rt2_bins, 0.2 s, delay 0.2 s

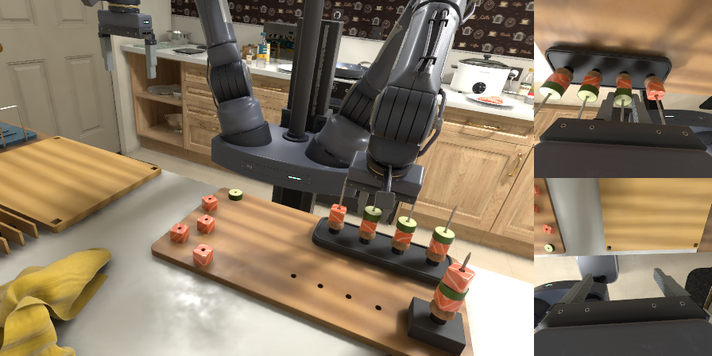R 331 -339 262, 0 0 -100, 0 -100 0, 110. L 420 268 105, -41 2 -91, -6 -100 0, 31. Base. Camera 976 228 421, -85 -26 -46, -34 94 9

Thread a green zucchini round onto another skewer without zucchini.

0 128 128 128 128 128 128 0 128 128 128 128 128 128 157 128 128 128
